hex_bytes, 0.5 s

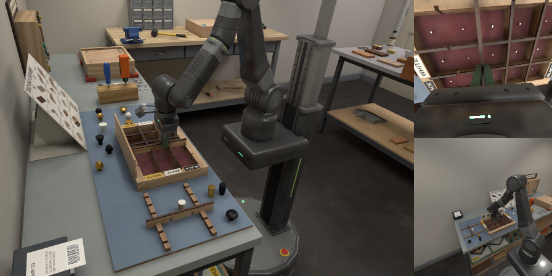R -118 588 917, -6 99 12, -42 -14 90, 5. Base. Camera 660, 3 52 85, 100 -6 0

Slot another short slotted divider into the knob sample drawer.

8077E381B836814806FF7800800800
